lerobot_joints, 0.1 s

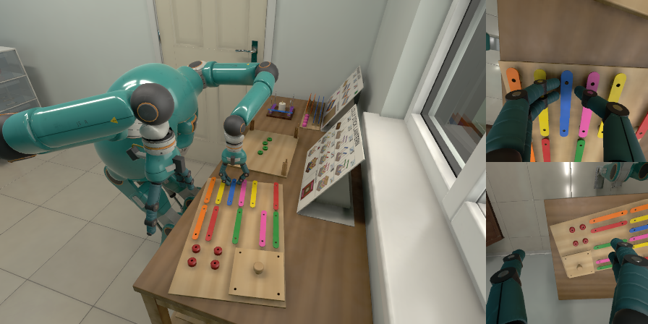R joints 116 122 -67 111 113 -104 -70, 365 -471 251, 0 0 -100, 0 100 0, 126, tips 0 -75 146, 12 74 147, -12 74 147. L joints 130 26 -94 103 -83 70 115, 379 -90 31, 0 -1 -100, 98 21 0, 22, tips 0 20 146, 12 -19 146, -12 -19 147. Torso joints 346. Base. Camera 643 -831 666, -24 78 -57, 95 31 3
{"right_j1.pos": 116.2, "right_j2.pos": 122.1, "right_j3.pos": -67.5, "right_j4.pos": 110.7, "right_j5.pos": 112.9, "right_j6.pos": -103.9, "right_j7.pos": -70.0, "right_grip.pos": 100, "right_thumb_x.pos": 0.0, "right_thumb_y.pos": -74.9, "right_thumb_z.pos": 145.6, "right_index_x.pos": 11.5, "right_index_y.pos": 73.7, "right_index_z.pos": 146.7, "right_middle_x.pos": -11.5, "right_middle_y.pos": 73.6, "right_middle_z.pos": 146.7, "left_j1.pos": 130.1, "left_j2.pos": 26.1, "left_j3.pos": -94.4, "left_j4.pos": 103.4, "left_j5.pos": -83.1, "left_j6.pos": 69.9, "left_j7.pos": 114.9, "left_grip.pos": 17, "left_thumb_x.pos": 0.0, "left_thumb_y.pos": 20.0, "left_thumb_z.pos": 145.6, "left_index_x.pos": 11.5, "left_index_y.pos": -19.0, "left_index_z.pos": 146.4, "left_middle_x.pos": -11.5, "left_middle_y.pos": -19.1, "left_middle_z.pos": 146.9, "t1.pos": 345.6, "forward.pos": 0.0, "left.pos": 0.0, "turn_left.pos": 0.0}

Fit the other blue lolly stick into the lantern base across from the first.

{"right_j1.pos": 116.2, "right_j2.pos": 122.1, "right_j3.pos": -67.5, "right_j4.pos": 110.7, "right_j5.pos": 112.9, "right_j6.pos": -103.9, "right_j7.pos": -70.0, "right_grip.pos": 100, "right_thumb_x.pos": 0.0, "right_thumb_y.pos": -74.9, "right_thumb_z.pos": 145.6, "right_index_x.pos": 11.5, "right_index_y.pos": 73.6, "right_index_z.pos": 146.8, "right_middle_x.pos": -11.5, "right_middle_y.pos": 73.6, "right_middle_z.pos": 146.8, "left_j1.pos": 129.4, "left_j2.pos": 25.8, "left_j3.pos": -94.9, "left_j4.pos": 103.3, "left_j5.pos": -83.9, "left_j6.pos": 69.4, "left_j7.pos": 115.2, "left_grip.pos": 10, "left_thumb_x.pos": 0.0, "left_thumb_y.pos": 15.6, "left_thumb_z.pos": 145.6, "left_index_x.pos": 11.5, "left_index_y.pos": -14.0, "left_index_z.pos": 146.4, "left_middle_x.pos": -11.5, "left_middle_y.pos": -13.6, "left_middle_z.pos": 146.9, "t1.pos": 345.6, "forward.pos": 0.0, "left.pos": 0.0, "turn_left.pos": 0.0}
